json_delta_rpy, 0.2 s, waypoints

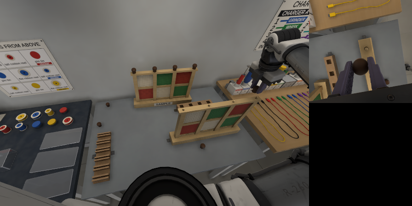R 785 -334 1068, 11 -22 -97, -90 -44 0, 26. Base. Head 14 48. Camera 247 19 1453, 65 16 -74, 24 -97 0

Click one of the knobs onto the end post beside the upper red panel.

{"arm": {"position": {"x": -2.7, "y": -30.8, "z": -1.7}, "rotation": {"roll": -0.2, "pitch": -0.1, "yaw": -0.3}, "grip": 0.00}, "base": {"forward": -0.3, "left": 0.6, "turn_left": 0.0}}
